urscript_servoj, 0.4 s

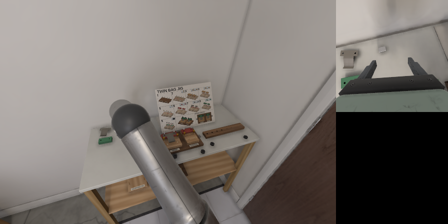R joints -28 45 -16 82 -8 25 35, 734 166 72, 53 -8 -85, -15 -99 0, 90. Torso joints 450. Base. Camera 16 123 677, 77 -25 -59, -31 -95 0
servoj([-0.4915, 0.7938, -0.2841, 1.4330, -0.1368, 0.4353, 0.6049])
rq_move(46)
set_torso([0.450])
set_base([0.000, 0.000, 0.0000])

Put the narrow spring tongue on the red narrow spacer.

servoj([-0.6469, 1.0036, -0.4171, 1.1403, -0.1408, 0.5092, 0.8136])
